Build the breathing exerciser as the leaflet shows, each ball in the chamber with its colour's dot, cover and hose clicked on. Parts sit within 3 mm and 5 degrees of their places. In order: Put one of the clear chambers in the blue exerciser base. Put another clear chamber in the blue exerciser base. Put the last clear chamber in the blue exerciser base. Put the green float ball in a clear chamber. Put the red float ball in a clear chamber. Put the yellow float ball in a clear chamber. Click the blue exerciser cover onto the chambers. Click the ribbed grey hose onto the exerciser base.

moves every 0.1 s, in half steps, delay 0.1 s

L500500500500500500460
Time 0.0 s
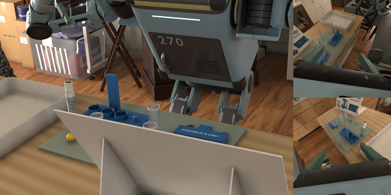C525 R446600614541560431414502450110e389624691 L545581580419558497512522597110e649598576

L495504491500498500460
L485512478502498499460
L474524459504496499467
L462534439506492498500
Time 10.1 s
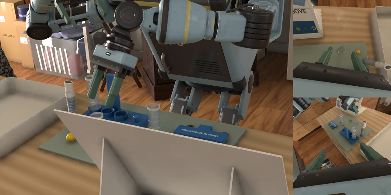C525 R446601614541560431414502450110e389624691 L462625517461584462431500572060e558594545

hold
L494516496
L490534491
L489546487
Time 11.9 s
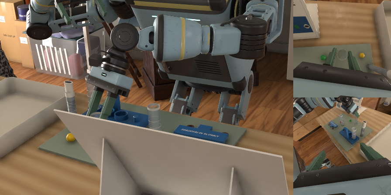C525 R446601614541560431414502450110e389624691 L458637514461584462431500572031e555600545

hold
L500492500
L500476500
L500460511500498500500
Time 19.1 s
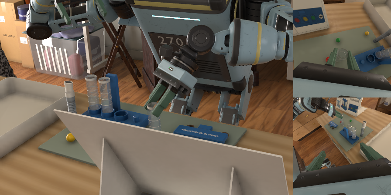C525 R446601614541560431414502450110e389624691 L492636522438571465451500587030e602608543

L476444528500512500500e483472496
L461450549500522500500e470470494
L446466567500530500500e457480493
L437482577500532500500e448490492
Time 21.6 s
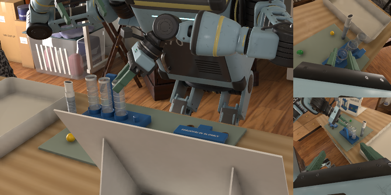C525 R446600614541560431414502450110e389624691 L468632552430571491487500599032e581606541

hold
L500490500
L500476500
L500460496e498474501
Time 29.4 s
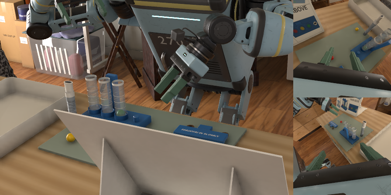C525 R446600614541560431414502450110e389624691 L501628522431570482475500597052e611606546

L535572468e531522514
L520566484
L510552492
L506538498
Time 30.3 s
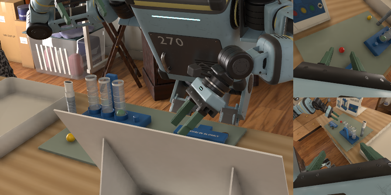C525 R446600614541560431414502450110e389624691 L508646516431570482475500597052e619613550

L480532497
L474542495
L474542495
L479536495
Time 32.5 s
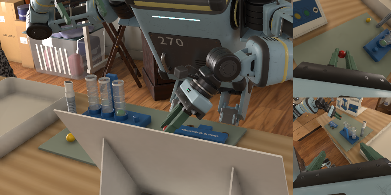C525 R446600614541560431414502450110e389624691 L500644515431571484478500598022e611612546

L454412543500514500500
L441428554500516500500e449466485
L430450565502516499500e441468486
L424466571500516500500
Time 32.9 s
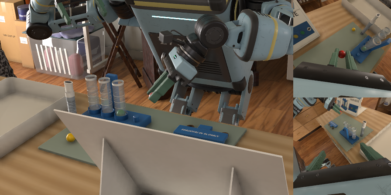C525 R446601614541560431414502450110e389624691 L491625524430571492489500599022e603605543

L422484576501514502500
L420494577501512502500
L420498577500514500500
L420500577500514500500e423488499
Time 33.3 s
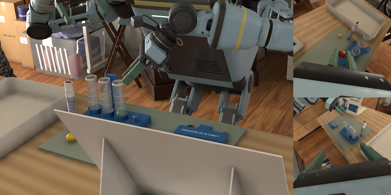C525 R446601614541560431414502450110e389624692 L475620540429571500499500600022e588601541

L421504575500516500500
L425506573501516502500
L436510563501510502500
L448514549
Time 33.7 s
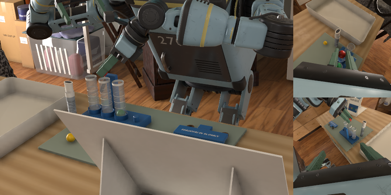C525 R446601614541560431414502450110e389624691 L458621556430571508511500599022e570600542

L467516532500502500500
L481516518
hold
L499502503
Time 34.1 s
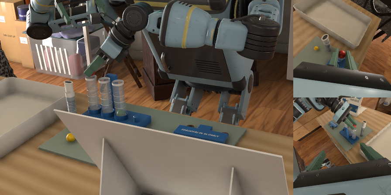C525 R446601614541560431414502450110e389624692 L449624564430571510513500599022e562601543

hold
hold
L500500500500500500516
hold
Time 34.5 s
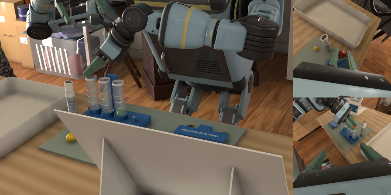C525 R446600614541560431414502450110e389624692 L449625564430571510513500599022e562601543

hold
hold
L500496500
L499482498500502500500
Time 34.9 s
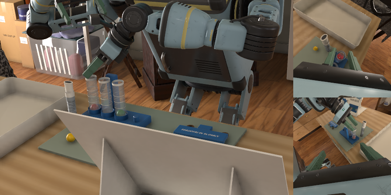C525 R446601614541560431414502450110e389624692 L449625564430571510513500599038e562601543

L499466492
L493466460498504501500
L486478424501504502514
L480494403501506502500
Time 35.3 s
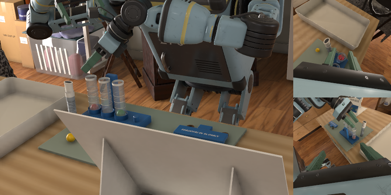C525 R446600614541560431414502450110e389624692 L449619560430571510515500599038e561599544

L481508398501508502500
L483534408501508502500
L485560420501506502500
L488582445499506503500
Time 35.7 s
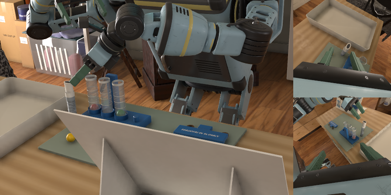C525 R446601614541560431414502450110e389624691 L445621540430569515520499598052e556604545

L494592466499506503500
L498586484499506503500
L499570492
L499548498500502500500
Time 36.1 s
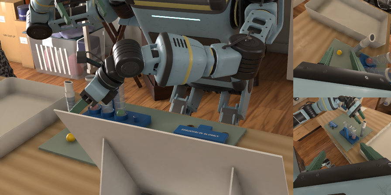C525 R446601614541560431414502450110e389624692 L443639531429568519525500597052e553615546

L500534500500502500500
L500516500
hold
hold
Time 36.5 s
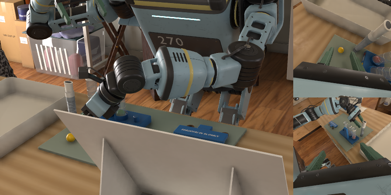C525 R446601614541560431414502450110e389624692 L443647530429568519527500596052e553619547

L490514502
L480530503
L472540506
L474538505
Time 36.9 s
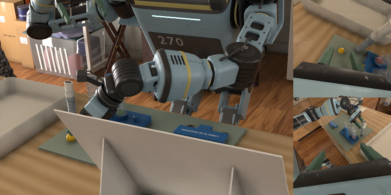C525 R447600614541560431414502450110e389624692 L441650531429568519527500596052e551620548

L479532506
L484522504
L493512503
hold
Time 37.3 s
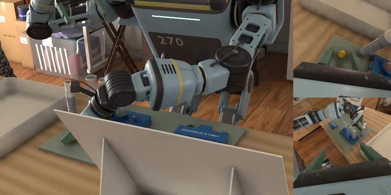C525 R446601614541560431414502450110e389624692 L436657532429568519526500596052e546623550

L500500500
hold
L498500501500500500460
L500500500500500500460
L500500500500500500460
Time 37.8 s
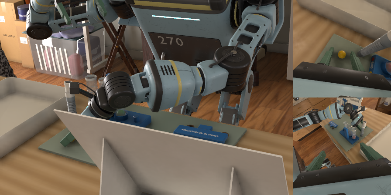C525 R446600614541560431414502450110e389624692 L436657532429568519526500596051e546623551

L500500500500500500463
hold
hold
L500496500
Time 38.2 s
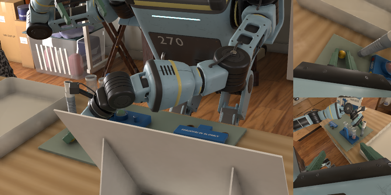C525 R446601614541560431414502450110e389624692 L436657532429568519526500596022e546623551

L500480500
L500458500
L500430500500498500500
L502410499500496500500
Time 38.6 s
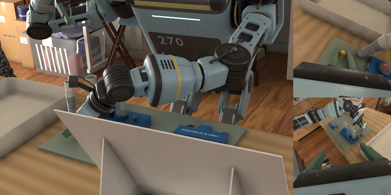C525 R446601614541560431414502450110e389624692 L436651532429568519526500597022e546621550

L505396502500494500500
L510394509500494500500e515436488
L520398520500494500500
L532406535502494499500
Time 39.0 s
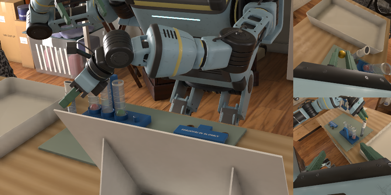C525 R446601614541560431414502450110e389624691 L437629534428568516522501598022e548609548

L548428553500494500500
L559456565500496500500
L566484573500494500500
L564506574502494499500
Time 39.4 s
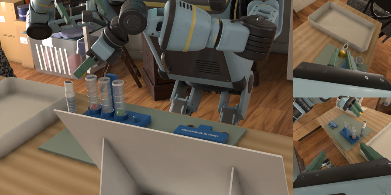C525 R446600614541560431414502450110e389624691 L448615546428568512517501598022e560601544

L554528563502496499500
L538538543
L520538525
L508528510
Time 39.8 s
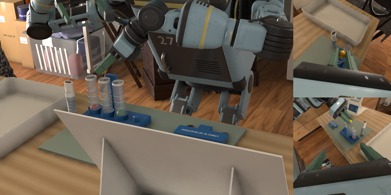C525 R446600614541560431414502450110e389624691 L459622558427568510514500599022e572602541

L501514504500498500500
L500506500
L500502500500500500500
hold
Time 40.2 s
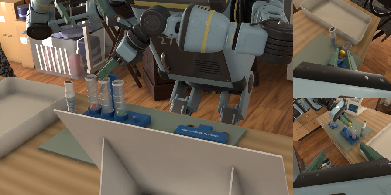C525 R446600614541560431414502450110e389624691 L459624558427568510514500599022e573603541

L500500500500500500516
hold
hold
hold
L502498499
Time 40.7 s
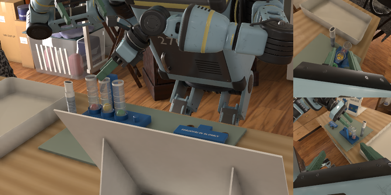C525 R446600614541560431414502450110e389624691 L459624558427568510514500599038e573603541

L512490493
L527484486
L551488477500506500500
L575494465499510498540e570504499
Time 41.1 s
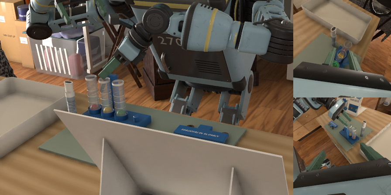C525 R446601614541560431414502450110e389624691 L462622557427568510514500599038e576603541

L590500460499512498540e582506503
L595500458500510500540
L597502457502510499536
L595502456501512497500
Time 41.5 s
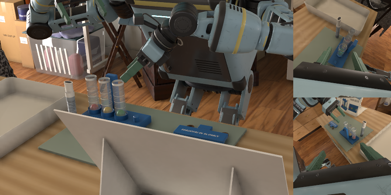C525 R446600614541560431414502450110e389624692 L480622549429568515521501598071e593605542

L595500456499512498500
L595502456499510498500
L595508458501512497500
L595516458501514497500
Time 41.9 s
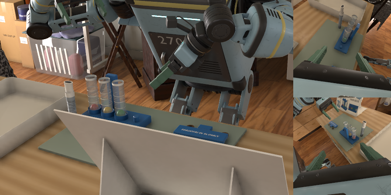C525 R446600614541560431414502450110e389624692 L501622539430569520529501596092e610608546

L591528459499516498500e552506523
L584540462499516498500
L572558469501512497500
L557572476499510498500
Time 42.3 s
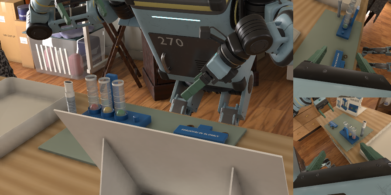C525 R447601614541560431414502450110e389625691 L521628530434570528539500592092e622611551

L537572484499508498500
L519562493499506498500
L507548497499504498500
L503532501500504500500
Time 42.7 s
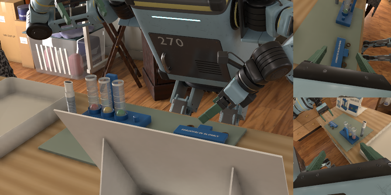C525 R447600614541560431414502450110e389624691 L529642527436570532545500589092e626615554

L501514502500502500500
hold
hold
L489514506
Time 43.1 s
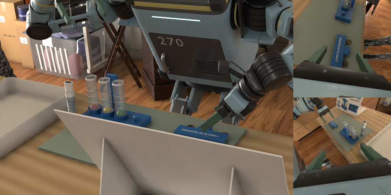C525 R446600614541560431414502450110e389624691 L530646527437571533546500589092e626617554

L481530511500498500500
L477540513
L477540513500498500500
L481534511
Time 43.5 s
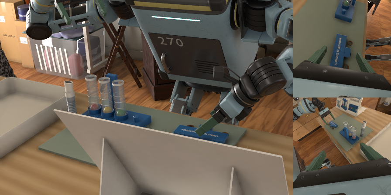C525 R446601614541560431414502450110e389624691 L526652528437571532546500589092e625619554

L486524509
L493512505
hold
hold
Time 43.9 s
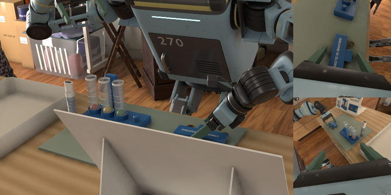C525 R446601614541560431414502450110e389624691 L523657530437571532545500589092e623621553

L500500500500500500460
L500500500500500500460
L500500500500500500460
L500500500500500500460
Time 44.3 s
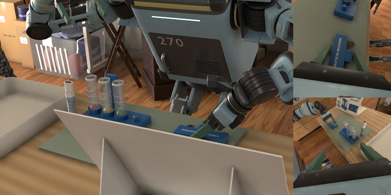C525 R446600614541560431414502450110e389624691 L523657530437571532545500589067e623621553

L500500500500500500460
L500500500500500500490
L500496500500500500490
L499484498500500500490e499486498
L499464498
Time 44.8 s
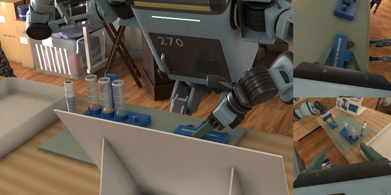C525 R446601614541560431414502450110e389624691 L523657530437571532545500589063e623621553

L499440498
L496420501
L489406504500502500500
L478404510
